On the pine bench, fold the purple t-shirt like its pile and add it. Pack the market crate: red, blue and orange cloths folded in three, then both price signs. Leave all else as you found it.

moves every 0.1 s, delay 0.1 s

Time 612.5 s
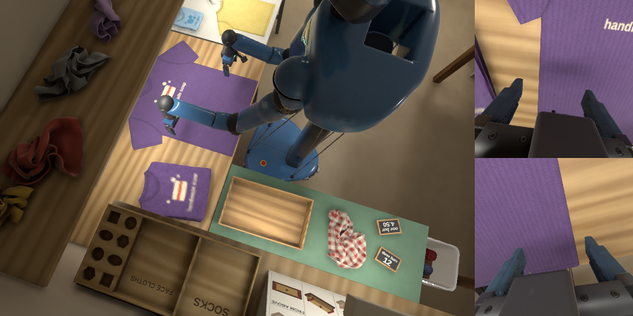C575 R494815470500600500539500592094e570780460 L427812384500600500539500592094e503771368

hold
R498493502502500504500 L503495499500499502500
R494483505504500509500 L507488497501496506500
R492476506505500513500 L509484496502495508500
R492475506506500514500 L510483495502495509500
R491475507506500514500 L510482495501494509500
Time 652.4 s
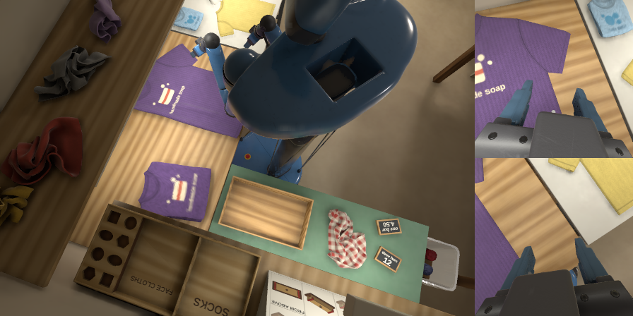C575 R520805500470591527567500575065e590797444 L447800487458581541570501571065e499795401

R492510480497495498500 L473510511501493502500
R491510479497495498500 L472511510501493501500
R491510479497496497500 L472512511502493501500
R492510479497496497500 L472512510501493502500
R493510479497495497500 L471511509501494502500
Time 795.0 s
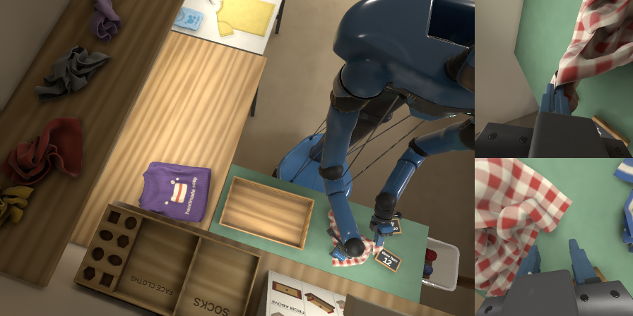C575 R620826228503599490440494420047e605770313 L666816236507562422495579562003e713782344

R506507485502484502496
R506506487502484502500
R506506488502484502500
R506505489502484502500
R506504490502483501497
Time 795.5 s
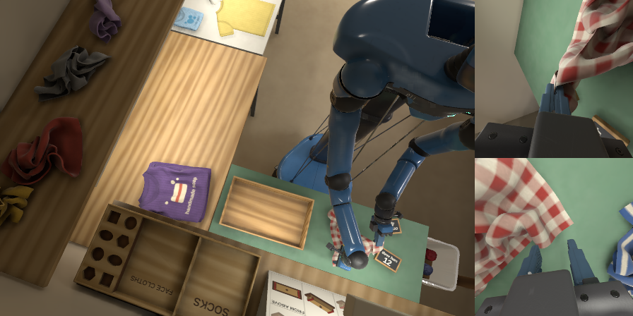C575 R623830221502600495468496405043e607762302 L666816236507562422495579562003e713782344

R506504491502483501500
R505503492502484501500
R505502494502484501500
R504501495502485501500
R502500497501491501500
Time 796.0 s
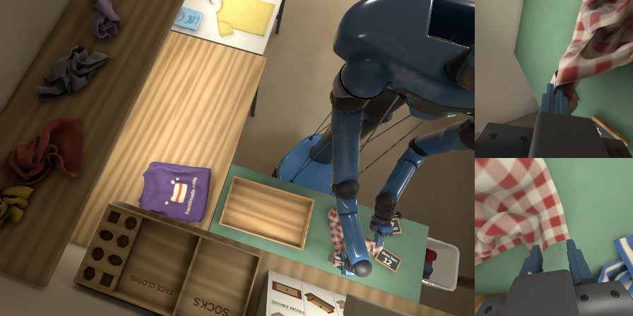C575 R626832217501600500499500400040e610751292 L666816236507562422495579562003e713782344

R501500499
hold
hold
R499507499
R499515497
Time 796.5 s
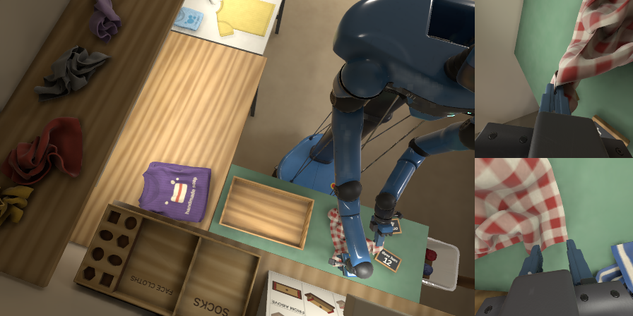C575 R626834216500600500501500400040e611749290 L666816237507562422495579562003e713782344

R499515498
R499508500e503475484
hold
hold
hold
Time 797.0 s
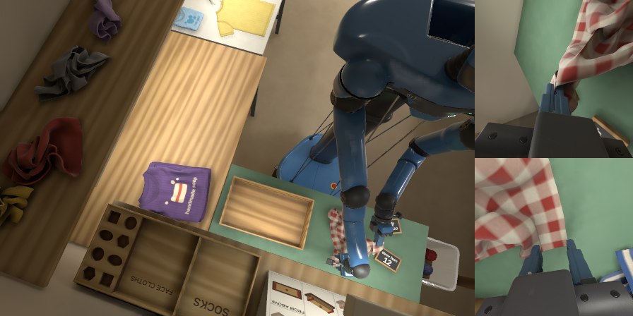C575 R626838216500600500501500400040e612739284 L666816236507562422495579562003e713782344

R500500500
hold
hold
hold
hold
hold
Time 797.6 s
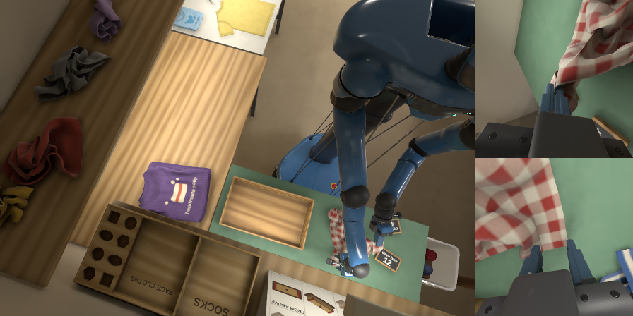C575 R626838216500600500501500400040e612739284 L666816237507562422495579562003e713782344

R500501501
hold
hold
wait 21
R500493498e498515509
R499486497
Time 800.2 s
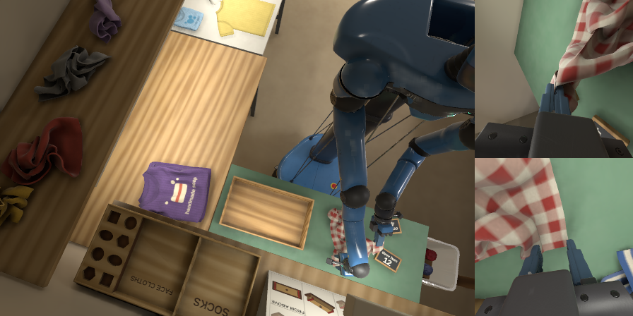C575 R626838216500600500501500400040e611742286 L666816236507562422495579562003e713782344

R498486498
R499492499
hold
hold
hold
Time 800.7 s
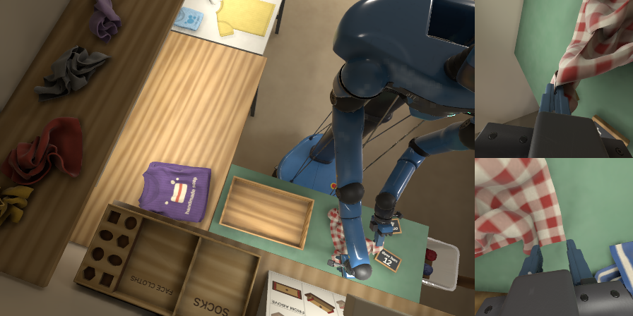C575 R625833215500600500501500400040e611746288 L666816237507562422495579562003e713782344

L500499500
R500502501e500503500
R500507501e500506500 Le500507500
R500511500e500511499 L500499500e500512500
R500514499e500515500 Le500516499
R500515500e500517500 Le499517499
